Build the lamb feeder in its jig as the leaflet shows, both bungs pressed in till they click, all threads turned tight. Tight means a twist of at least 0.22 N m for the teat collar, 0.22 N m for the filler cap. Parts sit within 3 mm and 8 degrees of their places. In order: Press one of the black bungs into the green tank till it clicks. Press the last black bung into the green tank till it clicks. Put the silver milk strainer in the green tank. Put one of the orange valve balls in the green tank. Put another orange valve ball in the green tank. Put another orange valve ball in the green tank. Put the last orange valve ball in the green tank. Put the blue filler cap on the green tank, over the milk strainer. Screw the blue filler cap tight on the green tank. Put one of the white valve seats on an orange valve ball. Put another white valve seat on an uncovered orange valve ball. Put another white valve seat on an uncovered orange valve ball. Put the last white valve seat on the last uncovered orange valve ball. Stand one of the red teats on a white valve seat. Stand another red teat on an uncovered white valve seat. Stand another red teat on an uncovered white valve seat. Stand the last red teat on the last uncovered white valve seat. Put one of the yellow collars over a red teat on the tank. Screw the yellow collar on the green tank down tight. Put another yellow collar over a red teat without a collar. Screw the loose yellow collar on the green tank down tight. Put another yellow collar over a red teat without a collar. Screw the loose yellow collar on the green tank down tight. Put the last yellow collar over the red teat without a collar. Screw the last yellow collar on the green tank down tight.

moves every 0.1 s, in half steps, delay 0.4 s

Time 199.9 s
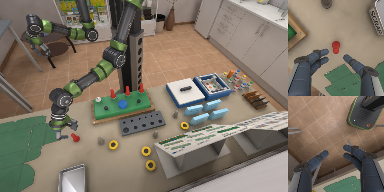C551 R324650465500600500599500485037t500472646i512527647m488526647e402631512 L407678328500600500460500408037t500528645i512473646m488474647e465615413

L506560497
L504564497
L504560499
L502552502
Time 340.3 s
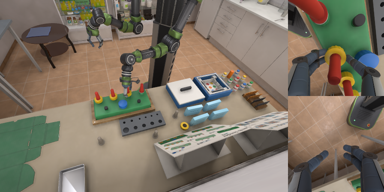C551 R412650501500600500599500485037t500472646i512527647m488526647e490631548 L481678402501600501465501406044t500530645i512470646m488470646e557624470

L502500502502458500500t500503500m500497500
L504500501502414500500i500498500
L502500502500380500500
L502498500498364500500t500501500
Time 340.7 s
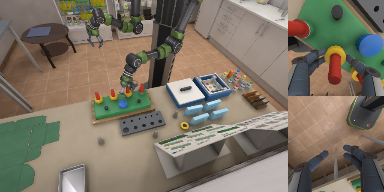C551 R412650501500600500599500485037t500472646i512527647m488526647e490631548 L481677402500600500436500423048t500532645i512467647m488467647e559625470

L502496500498358500500
L502496500498358498500
L502496500498358498500
L502498502500358498500
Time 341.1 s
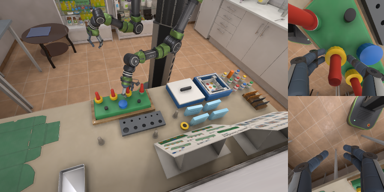C551 R412650501500600500599500485037t500472646i512527647m488526647e490631548 L481678402500600501477501403053t500535645i512465647m488465647e554623469

L504498501500358498500
L504496501502366498500t500496501i500504500m500504500
L506496501501406496500i500505500m500505500
Lt500495500i500505500m500505500
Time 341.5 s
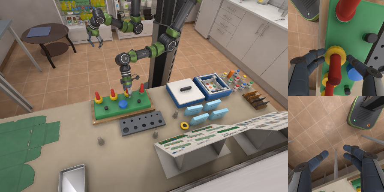C551 R412650501500600500599500485037t500472646i512527647m488526647e490631548 L481678402499600500554501416053t500535645i512465647m488465647e543617463

Lt500498499i500501499m500501499
Lt500493498i500506499m500505499
Lt500486496i500511497m500511497
Lt500483495i500514497m500514497
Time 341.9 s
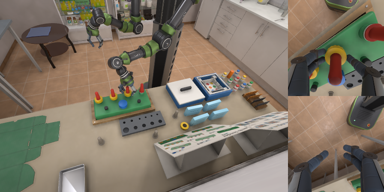C551 R412650501500600500599500485037t500472646i512527647m488526647e490631548 L481678401500600499595500469048t500533646i512468647m488468647e535609456

Lm500513497
Lt500484496i500515497m500514497
hold
hold
L500496500498544502500
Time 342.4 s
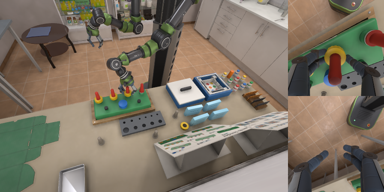C551 R412650501500600500599500485037t500472646i512527647m488526647e490631548 L481678402500600500596500472044t500530645i512469646m488470646e535608456

L500498500500588502500
L502498500498624500500
L502498502498634500500
L502498502498638500500
L502498502498638500500
L502498502498638500500t500485496i500513497m500512497
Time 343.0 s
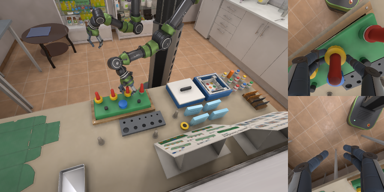C551 R412650501500600500599500485037t500472646i512527647m488526647e490631548 L481678402499600500585501447043t500530645i512469646m488470646e539613460

L504498501498638500500
L504498501498638502500
L502496500498632502500t500488497i500510498m500509498
L502496498499596504500t500496499i500503499m500503499
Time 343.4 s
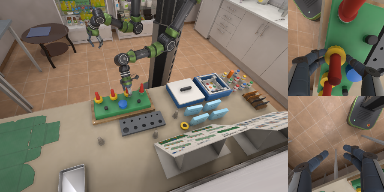C551 R412650501500600500599500485037t500472646i512527647m488526647e490631548 L481678402500600501523501403043t500530645i512470646m488470646e550621467

L502496498499556504500t500501500i500499500m500499500
Lt500502500i500498500m500498500
L502498500500500502500t500503500i500497500m500497500
L502498502502458500500t500503500
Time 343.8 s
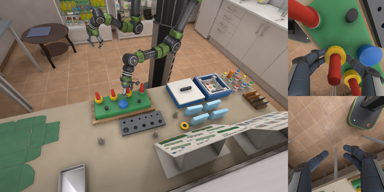C551 R412650501500600500599500485037t500472646i512527647m488526647e490631548 L481678402501600501449501414044t500530645i512469646m488470646e558625470

L502500502502414500500
L502500502500380500500
L502498500498364500500t500501500
L502496500498360500500t500502501
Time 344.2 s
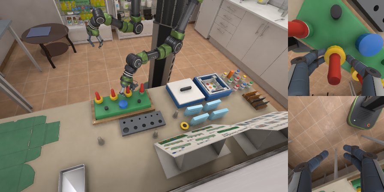C551 R412650501500600500599500485037t500472646i512527647m488526647e490631548 L481677401500600500438500422050t500533645i512466647m488466646e559625470

L502496500498358498500
L502498500500358498500
L502498502500358498500
L504498501500358498500
